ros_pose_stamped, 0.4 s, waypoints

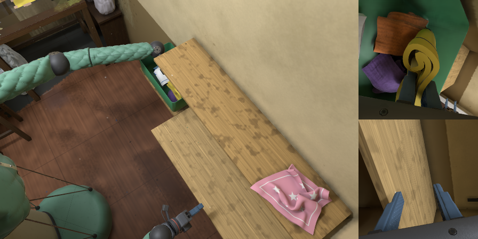R 728 -470 865, 95 4 -31, 31 1 95, 50. L 1019 140 878, 14 -75 -65, 11 -64 76, 10. Base. Camera 595 -554 2079, 23 37 -90, 84 -55 -2
right_pose: {position: {x: 0.7278, y: -0.4701, z: 0.8646}, orientation: {x: 0.562, y: 0.583, z: 0.423, w: 0.406}}
right_gripper: {position: 0.0500}
left_pose: {position: {x: 1.0187, y: 0.1405, z: 0.8782}, orientation: {x: 0.903, y: 0.081, z: 0.038, w: 0.419}}
left_gripper: {position: 0.0099}
base: {forward: 0.0000, left: 0.0000, turn_left: 0.000}

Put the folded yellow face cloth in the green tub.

right_pose: {position: {x: 0.7280, y: -0.4702, z: 0.8644}, orientation: {x: 0.562, y: 0.583, z: 0.423, w: 0.406}}
left_pose: {position: {x: 1.0163, y: 0.1536, z: 0.8698}, orientation: {x: 0.911, y: 0.078, z: 0.036, w: 0.402}}
left_gripper: {position: 0.0052}
